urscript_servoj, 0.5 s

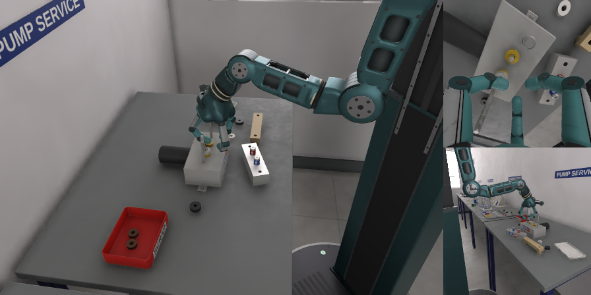R joints 49 0 103 10 -64 165, 335 -268 94, 0 -1 -100, -82 57 -1, 29, tips 0 -23 136, 20 11 137, -20 11 137. Torso joints 824. Base. Camera 643 434 687, -33 -71 -62, -90 44 -3
servoj([0.8538, 0.0036, 1.8005, 0.1684, -1.1184, 2.8775])
rq_move(204)
set_thumb([0.000, -0.023, 0.136])
set_index([0.020, 0.011, 0.137])
set_middle([-0.020, 0.011, 0.137])
set_torso([0.824])
set_base([0.000, 0.000, 0.0000])

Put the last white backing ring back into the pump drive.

servoj([1.1703, -0.0799, 1.8355, 0.3782, -1.1596, 2.5356])
set_middle([-0.020, 0.012, 0.137])
set_base([0.000, 0.000, -0.0005])
